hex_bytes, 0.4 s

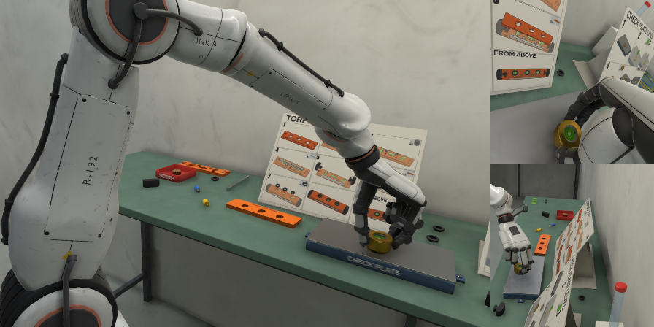R 312 345 667, -1 100 0, 99 1 13, 43, tips 21 34 176, 34 99 178, 8 98 177, -14 59 81, -31 59 73. Base. Camera 1205, 1 28 96, 100 -5 0

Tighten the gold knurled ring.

8068087FF7FA811CD1CB08008008008008008008008008007F58137F8800800800800800800
